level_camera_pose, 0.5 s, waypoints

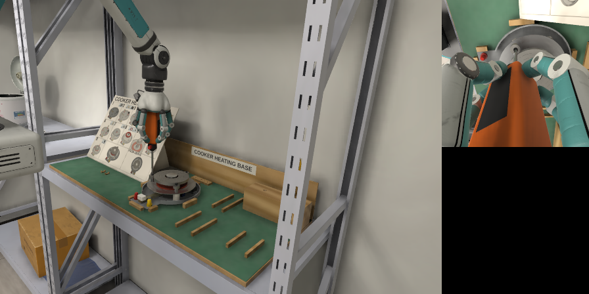R -206 247 921, -2 100 -1, 99 2 -14, 41, tips 0 -28 146, 25 -10 146, 18 22 145, -17 23 145, -25 -9 146. Base. Camera 451, 2 28 96, 100 -6 0
R449562480498600499599502486041t500500500i500500500m500500500r500500500l500500500 B500500500

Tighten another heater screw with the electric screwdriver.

R448563480498600499599502485027t500541469i456510465m488466479r510463477l549505459
